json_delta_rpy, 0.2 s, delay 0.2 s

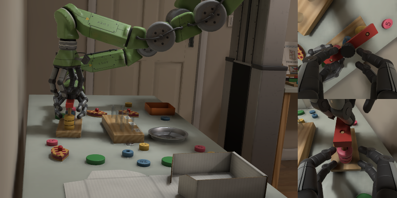R 598 -32 49, 17 83 -53, 98 -19 0, 47, tips 18 -32 147, 18 32 147, -18 32 147, -18 -33 147. L 616 21 130, 0 0 -100, 76 65 0, 39, tips 18 27 146, 18 -28 147, -18 -27 147, -18 28 147. Base. Camera 778 1387 418, -31 -93 -21, -95 30 7

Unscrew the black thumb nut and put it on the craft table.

{"left": {"position": {"x": -7.6, "y": 0.5, "z": 0.0}, "rotation": {"roll": 0.0, "pitch": 0.0, "yaw": -24.4}}}
